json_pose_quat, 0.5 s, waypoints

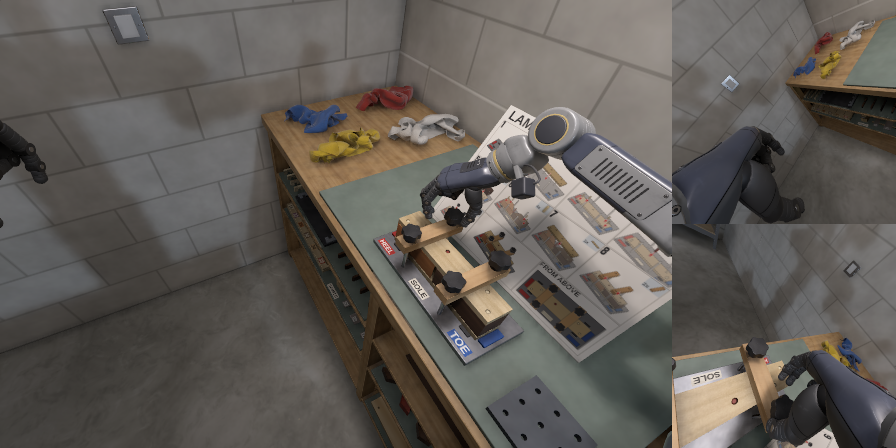R 572 -224 139, 1 0 -100, 46 89 0, 53, tips 14 11 124, 24 79 125, 7 80 125, -10 40 66, -21 39 60. L 403 382 342, 0 0 -100, -100 0 0, 44, tips 15 -6 124, 15 -87 125, 6 -44 74, -10 -40 66, -21 -39 59. Base. Head 0 46. Camera 114 -1 592, 69 0 -72, 0 -100 0
{"right": {"position": [0.572, -0.224, 0.139], "rotation": [0.003, 0.235, 0.972, 0.000], "gripper": 0.053, "thumb": [0.014, 0.011, 0.124], "index": [0.024, 0.079, 0.125], "middle": [0.007, 0.080, 0.125], "ring": [-0.010, 0.040, 0.066], "little": [-0.021, 0.039, 0.060]}, "left": {"position": [0.403, 0.382, 0.342], "rotation": [0.001, -0.707, 0.708, -0.002], "gripper": 0.044, "thumb": [0.015, -0.006, 0.124], "index": [0.015, -0.087, 0.125], "middle": [0.006, -0.044, 0.074], "ring": [-0.010, -0.040, 0.066], "little": [-0.021, -0.039, 0.059]}, "base": [0.000, 0.000, 0.000], "head": [-0.001, 0.802]}

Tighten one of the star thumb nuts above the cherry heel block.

{"right": {"position": [0.597, -0.194, 0.139], "gripper": 0.047, "thumb": [0.015, 0.018, 0.124], "middle": [0.006, 0.080, 0.125], "ring": [-0.010, 0.041, 0.066]}, "left": {"position": [0.402, 0.383, 0.341], "rotation": [0.000, -0.707, 0.708, -0.002], "index": [0.015, -0.087, 0.126], "ring": [-0.010, -0.040, 0.065]}, "base": [0.000, 0.000, 0.001]}
